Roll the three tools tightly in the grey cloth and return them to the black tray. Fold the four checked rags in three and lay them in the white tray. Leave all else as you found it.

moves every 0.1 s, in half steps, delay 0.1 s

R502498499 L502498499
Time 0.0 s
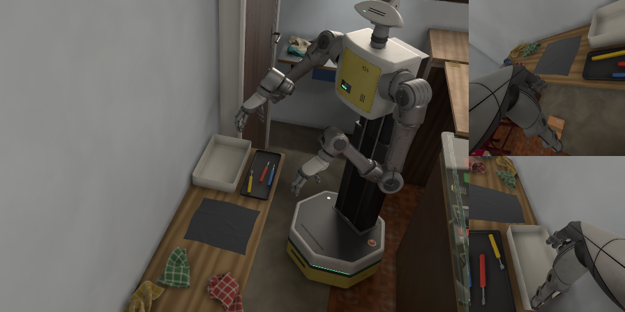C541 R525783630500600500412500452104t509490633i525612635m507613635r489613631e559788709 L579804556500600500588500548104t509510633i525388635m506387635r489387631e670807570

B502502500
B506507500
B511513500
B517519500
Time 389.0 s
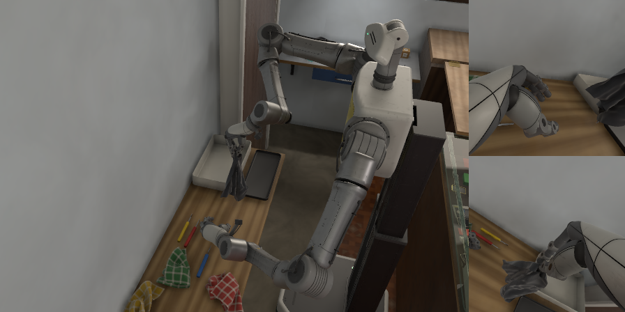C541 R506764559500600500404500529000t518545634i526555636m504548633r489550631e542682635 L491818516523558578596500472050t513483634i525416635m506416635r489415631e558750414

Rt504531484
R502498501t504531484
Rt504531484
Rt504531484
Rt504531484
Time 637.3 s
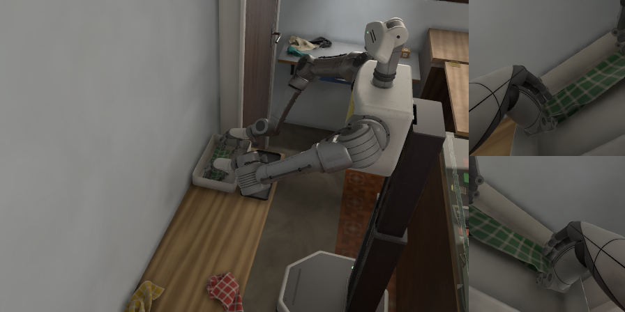C541 R499831644473596508408472526037t514524634i525577636m507577636r488577631e590732671 L486831598476596514592527473036t514476634i524423635m507423635r488423631e521746506

R505494497496500485500 L507494496496500486500
R507496496 L507496496498500494500
R507496496 L507498496
R505498497
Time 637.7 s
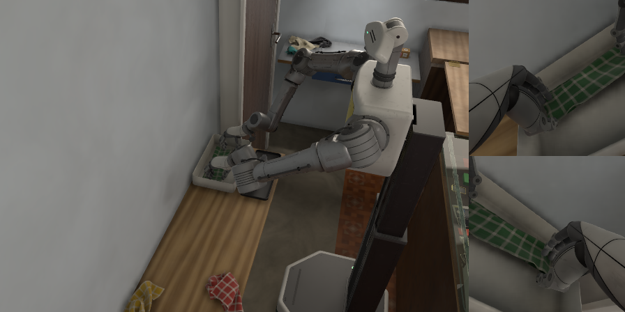C541 R501831644486599504405486528036t514525634i525577636m507577636r488578631e587726672 L487831597489599511595514472036t514475634i524423635m507423635r488423631e519743505

R503498497 L503498497
R503498497 L503498497
hold
hold
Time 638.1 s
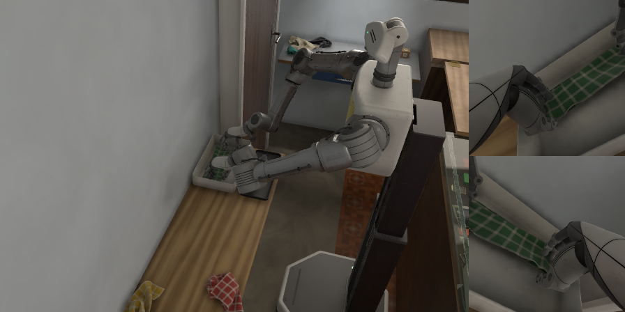C541 R501831644486599504405486528036t514525634i525577636m507577636r488577631e587727672 L488831597489599511595514472036t514475634i524423635m507423635r488423631e519743505

R501484498 L501484498
R503470497 L503470497
R505460497e494468510 L505460497e483474498
R505456497 L505458497
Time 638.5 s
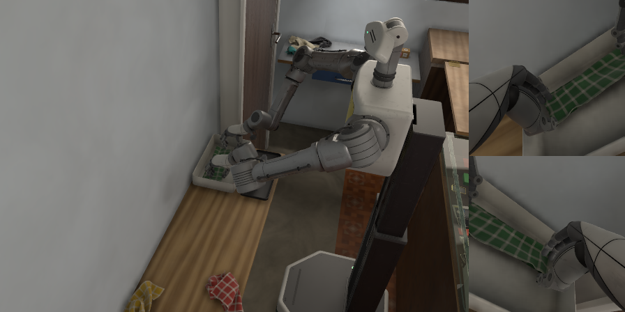C541 R502827644486599504405485528036t514525634i525577636m507577636r488577631e588724674 L488827597489599511595514472036t514475634i524423635m507423635r488423631e518742504

R503460497 L503462497
R503472497 L503470497
R503484497
L501494498
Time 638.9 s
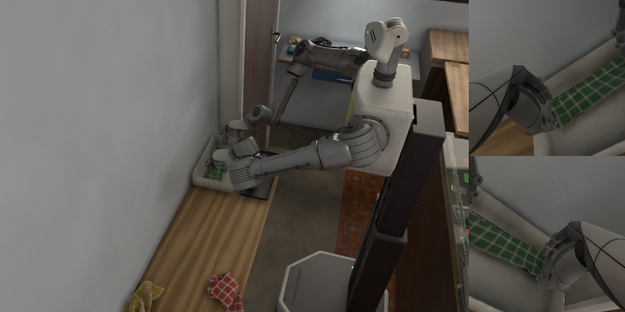C541 R502820643486599504405485528036t514525634i525577636m507577636r488577631e588718676 L489820597489599511595514472036t514475634i524423635m507423635r488423631e514737502

R501496498
hold
R501496496 L503496495t500502500i500498500m500498500r500498500
R505486488 L504484484500502500500t499504500i500496500m500496500r500496500
R509472479499500498500 L507472471
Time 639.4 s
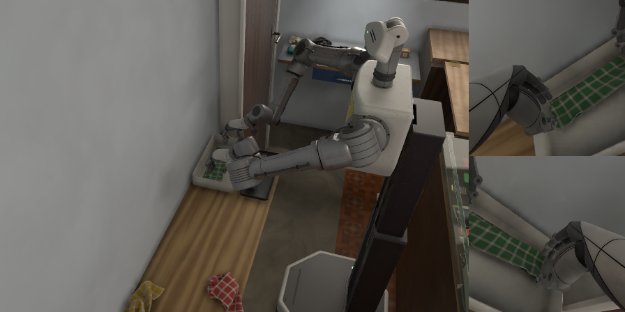C541 R502819643486599504405486528036t514525634i525577636m507577636r488577631e588717676 L489819597489599511595514472037t514476634i524423635m507423635r488422631e514737502

R513462470499498498500 L510464458499504498500e478472462
R513458463499496498500 L511458449499504496500e473464453
R514456459499496496500 L509456442499504496500e475464445
R513456455501496496500 L510458437497506497500e478464440
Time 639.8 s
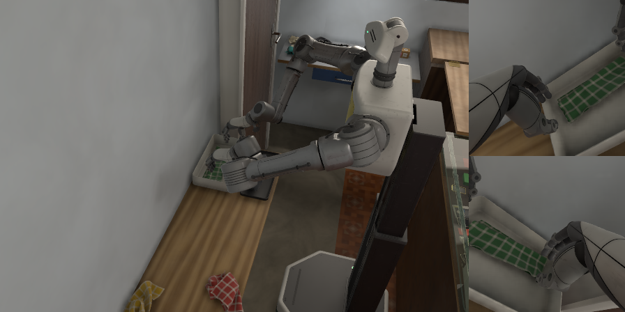C541 R504812638487599503405487527036t514525634i525577636m507577636r488577631e587713677 L491812589490599511594513470044t514479634i524420636m507419635r488419631e509731493

R512462451501496498500 L510462435497506497500e482464439
R510470452499496498500 L509470433499506496500e488470437
R510476450499494498500e477488490 L509478431e493476434
R507480448499494498500e474492486 L508482428499504496500e497478435
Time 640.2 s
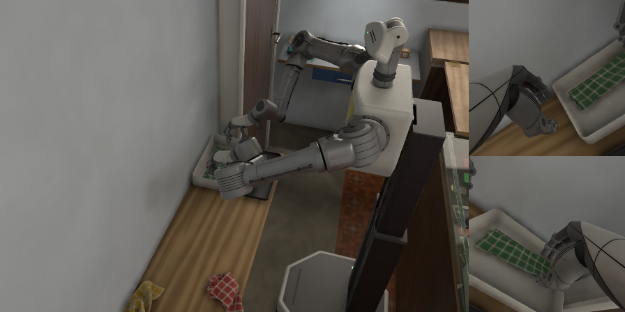C541 R507805628489599503404489524036t514525634i525577636m507577636r488577631e585708677 L492804575492599510593511465044t514479634i524419636m507419635r488419631e505724479

R507486447498496499500e476498486 L507486424497506497500e500476430
R504486445496496499500 L506486420e503474427
R503486441496494499500 L505488416499504498500e507472424
R505486439496494499500 L504488412499504498500e512468418
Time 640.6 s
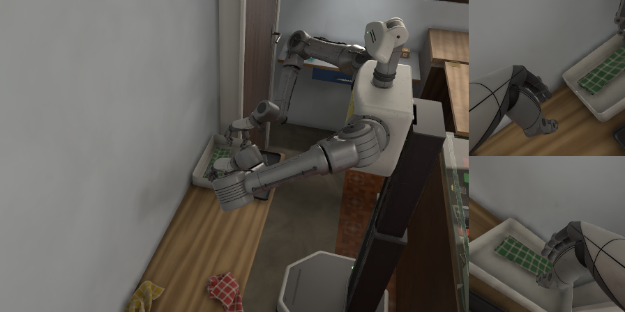C541 R508801617490599501403490520036t514525634i525577636m507577636r488577631e580707674 L494801559494599509592509462044t514479634i524419636m507419635r488419631e505719463

R504488435496494499500 L503488410499504496500e517468417
R501488434494492500500 L505490408497504497500e523468415
R501488434494492500500 L504490406498504499500e528466418
R499488434494494500500 L502490406498504499500e532464419
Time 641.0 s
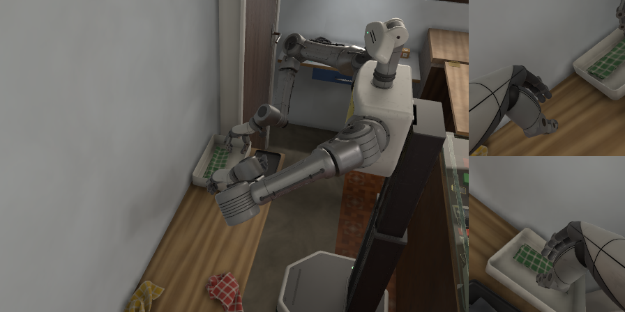C541 R508799602490599496402491516036t514525634i525577636m507577636r488577631e574709670 L494799539496600509591507459044t514479634i524419636m507419635r488419631e509712444

R499492432492494500500 L502492406497506497500e537464422
R498494430492492500500 L502494406e540462425
R496494429492492500500 L501494409499504498500e542458431
R492494430492492500500 L499494411499506498500
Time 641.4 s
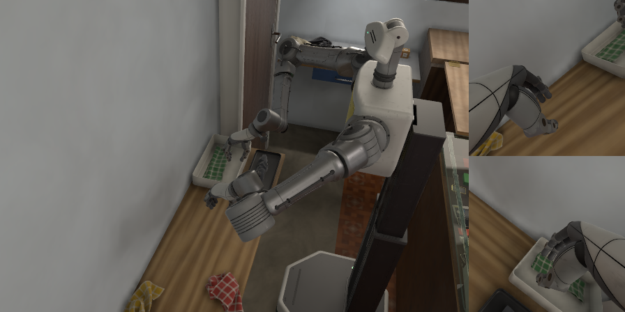C541 R507797587491599491401492511036t514525634i525577636m507577636r488577631e567712664 L494797518497600507590506456044t514479634i524419636m507419635r488419631e517704426

R492496432492492500500 L500496413497506497500
R490496432492490500500e472514464 L502498415497504497500
R487500427490490501500e468514459 L500500415497504497500
R485504421487490499500e469518454 L500504413497506497500
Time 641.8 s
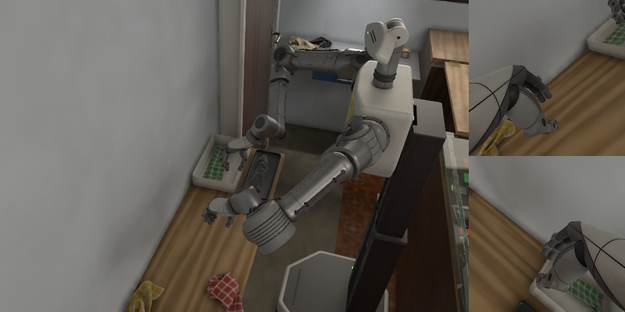C541 R505796571492598484400493505036t514525634i525577636m507577636r488577631e561715656 L494796499499600506588504452044t514479634i524419636m507419635r488419631e528696412

R481508414485488498500e470524450 L499508411497506497500
R478512409484486496500e471526446 L500512407495506497500
R477516405482486496500e474534441 L500516405495508497500
R476518403482486496500e477536438 L498518407495508497500
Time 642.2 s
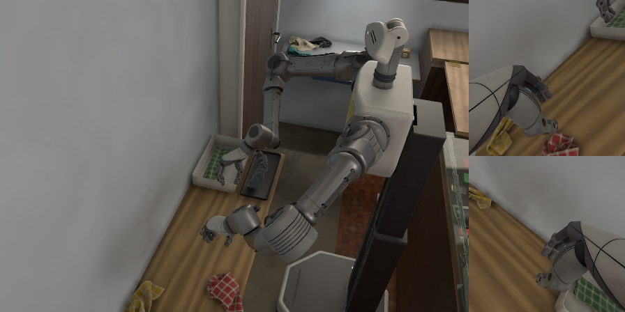C541 R500799552497596474400495496036t514525634i525577636m507577636r488577631e554720645 L493798479501600503586501448044t514479634i524419636m507419635r488419631e539690403

R477520407482488496500e481536435 L499520411495506497500
R479518412482488496500e485534436 L499518418496506499500
R481518420482488496500e488530439 L500518428496506499500
R484516432484490496500e490528445 L502516437495506497500
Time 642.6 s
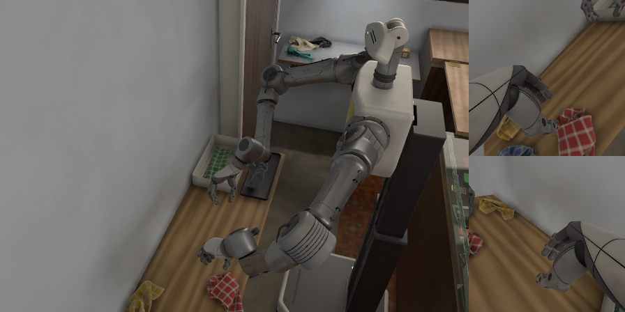C541 R495803530503592462401498486036t514525634i525577636m507577636r488577631e549727631 L492803459503600500582497443044t514479634i524419636m507419635r488419631e548689397

R487512450489494497500 L500512454496504499500
R491508465491496498500 L500506469
R496502485 L502502485498502501500
R501500498
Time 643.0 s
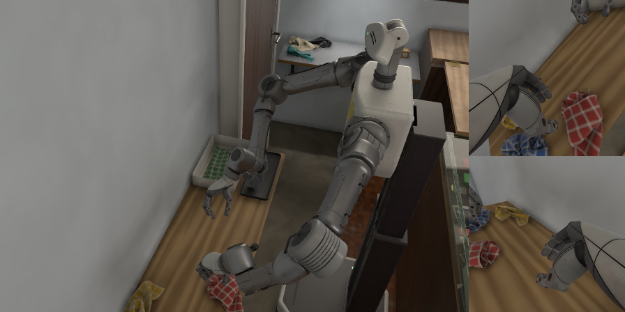C541 R491806517509589455402500481036t514525634i525577636m507577636r488577631e547731622 L491806448504600497581495441044t514479634i524419636m507419635r488419631e553691394

L503498503500500500500
hold
R502498501
hold
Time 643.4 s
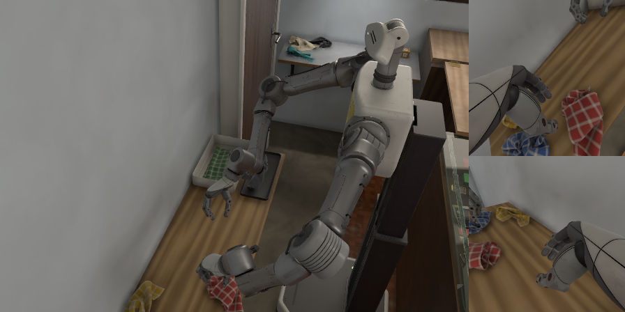C541 R491806517509588454402500481036t514525634i525577636m507577636r488577631e547732621 L492806447504600497580495441044t514479634i524419636m507419635r488419631e554692394

hold
R503498503 L503498503
R503500505 L503498505
L503496505
hold
L502498501
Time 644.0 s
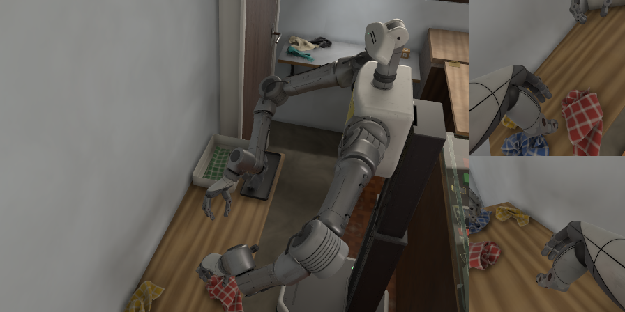C541 R491807517509588454402500481036t514525634i525577636m507577636r488577631e547732621 L492806448504600497580495441044t514479634i524419636m507419635r488419631e553691394

hold
L502502499499500496500
L498510494496502486500
L493520489494502477500
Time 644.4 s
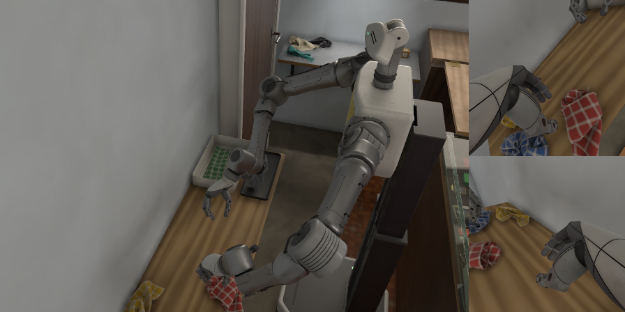C541 R491807517509588454402499481036t514525634i525577636m507577636r488577631e547732621 L492807447507600496580492440044t514479634i524419636m507419635r488419631e552691395

L489526482490502470500
L486528479487502466500
L486530477484502465500
L488532476485500467500
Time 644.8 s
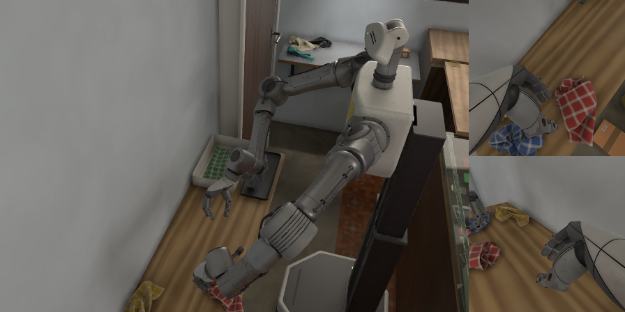C541 R491807517509588454402500481036t514525634i525577636m507577636r488577631e547732621 L490814443529595489575470440044t514479634i524419636m507419635r488419631e537688404

Re499498496 L491534480486500471500e440532555
L494534485488500476500e457546542
R504498501 L496532491491500482500e471548532
L498528494495500489500e481542524
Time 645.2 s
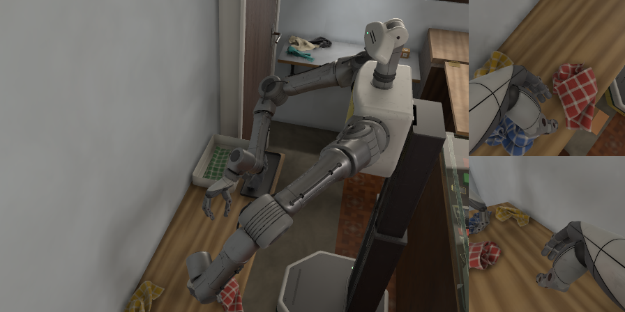C541 R491807517509588454402499481036t514525634i525577636m507577636r488577631e547732621 L488821439548586481566450444044t514479634i524419636m507419635r488419631e525693415

L502526499e488538516
L502526501498500501500e496534509
L503526503
L505522503
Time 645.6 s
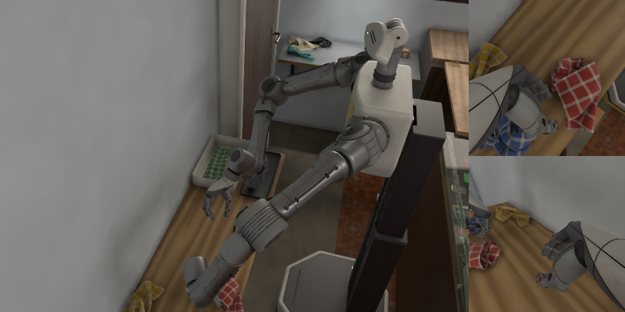C541 R491807517509588454402499481036t514525634i525577636m507577636r488577631e547732622 L488828438551583479564447445044t514479634i524419636m507419635r488419631e523702419

L505516505
L503510503
hold
hold
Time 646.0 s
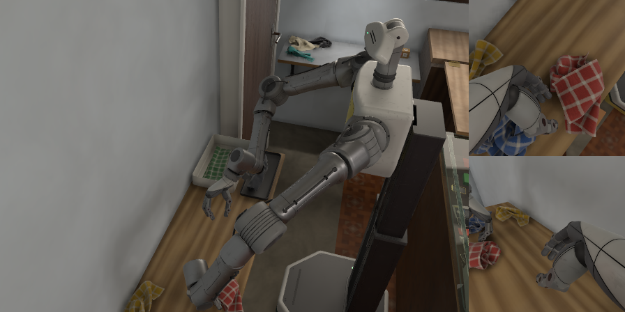C541 R491807517509588454402500481036t514525634i525577636m507577636r488577631e547732622 L488831439551583479565447445044t514479634i524419636m507419635r488419631e523704419

hold
hold
L500498506492502492500
L496498509483502482500e462510551
L491496513475502478500e460520560
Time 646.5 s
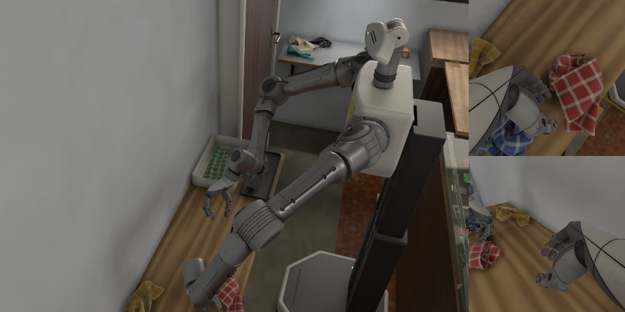C541 R491807517509588454402499481036t514525634i525577636m507577636r488577631e547732622 L488831439554580476562442447044t514479634i524419636m507419635r488419631e521704421

L493496512475504476500e463528564
L495496512478504481500e469528556
L499494511484502486500e482524540
L504494509494498491500
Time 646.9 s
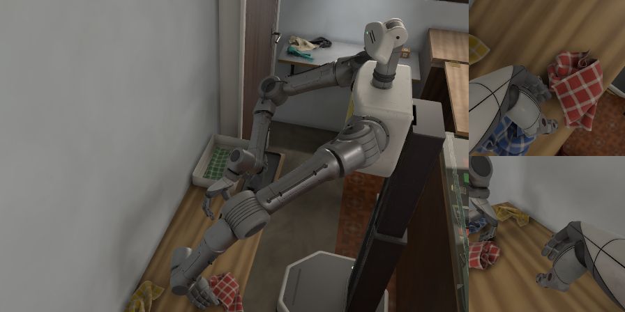C541 R491807517509588454402500481036t514525634i525577636m507577636r488577631e547732621 L487831440565566463551426456044t514479634i524419636m507419635r488419631e514708433

L509496510501496496500
L511496511503494495500
L512494513505492495500
L514492513507490494500
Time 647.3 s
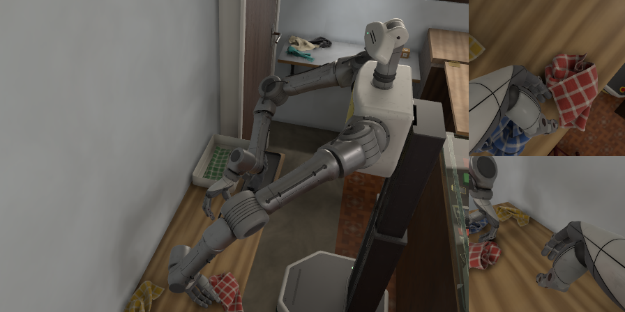C541 R491807517509588454402499481036t514525634i525577636m507577636r488577631e547732621 L489830443570563465549423458044t514479634i524419636m507419635r488419631e513710435

L513490511507488494500
L513490509507488496500
L510490508505490497500
L507492502503496497500
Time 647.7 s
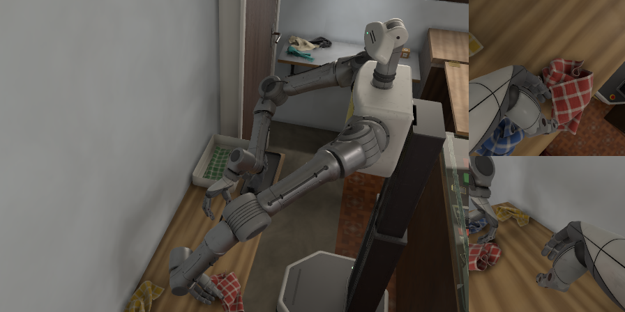C541 R491807517509588454402500481036t514525634i525577636m507577636r488577631e547732621 L491828445575561475549423458044t514479634i524419636m507419635r488419631e515710432

hold
hold
hold
L498486507499504502500t501496500i500504500m500503500r500503500
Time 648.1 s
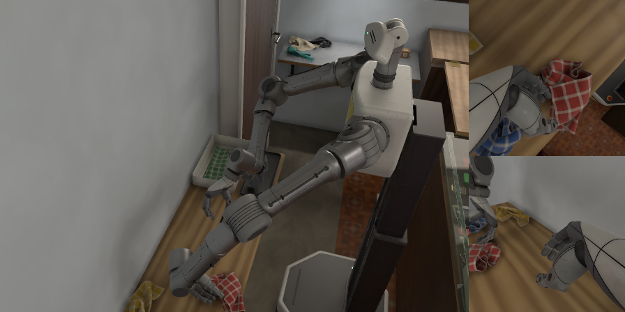C541 R491807517509588454402500481036t514525634i525577636m507577636r488577631e547732621 L491828445575561476549423458044t514479634i524419636m507419635r488419631e515710432

L495476512498510507500i500502500m500501500r500506500
L493476514496514509500t501488498i500506499m500503499r500506500
L497480519495516512500t500499500i500501500m500502500r500501500
L506486530493520514500t500495500i500504500r500502500
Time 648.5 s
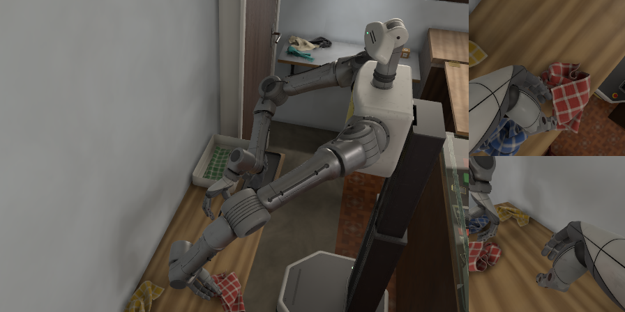C541 R491807517509588454402500481036t514525634i525577636m507577636r488577631e547732622 L489824448568565467550426455031t515471633i524424635m507422635r488425631e513703433

L516494535493524514500t499504501i500499500r500498500
L518498537495522514500
L515500533497516511500
L509506520500508506500
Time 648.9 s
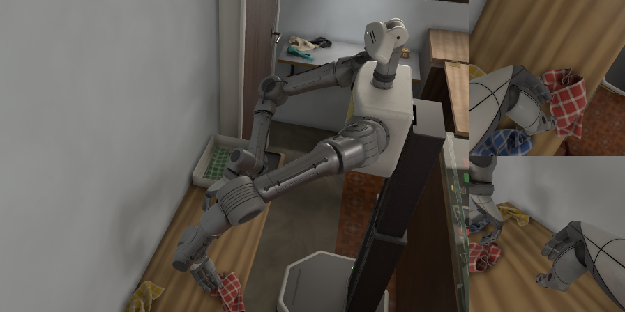C541 R491807517509588454402500481036t514525634i525577636m507577636r488577631e547732621 L491824454557570456550429451035t515474634i524424635m507423635r488423631e511698436

L506514507
L504520501500500500500
L502524501
L502520501
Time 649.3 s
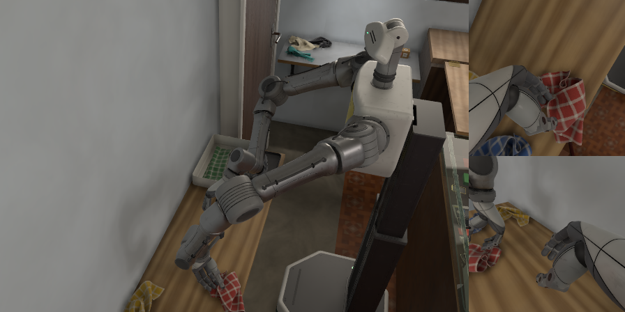C541 R491807517509588454402500481036t514525634i525577636m507577636r488577631e547732621 L492828455555571455550429449035t514475634i524424635m507423635r488423631e510699438

L502514501
L503506503
hold
hold
